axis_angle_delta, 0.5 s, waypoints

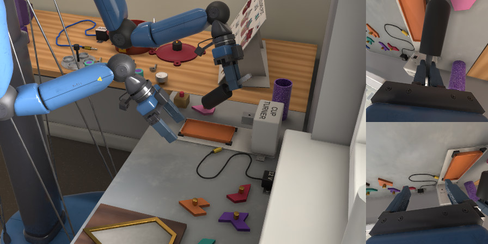R 453 -51 99, 64 7 -77, -11 99 0, 88. L 578 157 141, 39 -41 -83, 32 90 -29, 13. Base. Camera 788 -1021 820, -25 79 -57, 95 30 0

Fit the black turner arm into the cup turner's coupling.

right position: 0.0 -0.1 0.0; rotation: -0.40 -0.07 -0.91 0.1
left position: -3.4 -6.1 -3.9; rotation: 0.43 0.89 0.16 37.5; gripper: 0.0
base: 0.0 0.0 0.0
